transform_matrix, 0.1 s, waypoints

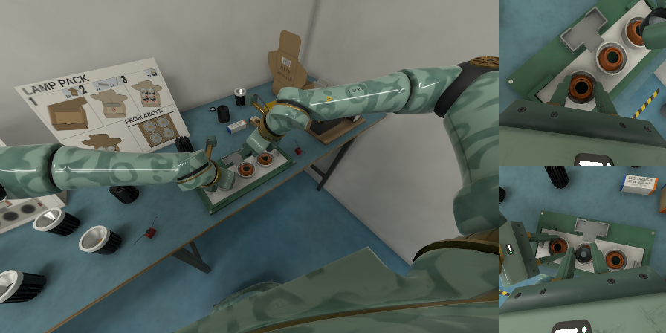R 506 -134 124, 42 34 -84, 63 -77 0, 29. L 482 -50 42, 40 -33 -86, -64 -77 0, 43. Base. Camera 166 -25 496, 58 -20 -79, -33 -94 0
right matrix: 0.650 0.634 0.419 0.506 0.534 -0.773 0.342 -0.134 0.541 0.001 -0.841 0.124; gripper: 0.029
left matrix: 0.661 -0.637 0.397 0.482 -0.545 -0.771 -0.329 -0.050 0.516 0.001 -0.857 0.042; gripper: 0.043
base: 0.000 0.000 0.000

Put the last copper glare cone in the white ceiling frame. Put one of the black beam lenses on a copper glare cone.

right gripper: 0.023
left matrix: 0.664 -0.627 0.406 0.482 -0.540 -0.779 -0.319 -0.050 0.517 -0.008 -0.856 0.048; gripper: 0.044
